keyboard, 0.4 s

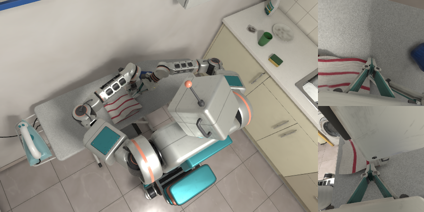R 49 1242 627, -59 73 -35, -52 0 86, 0. L 9 1243 653, -4 100 5, 83 0 55, 0. Camera 2141, 15 90 41, 99 -17 0

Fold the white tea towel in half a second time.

L> a9 r45 s4
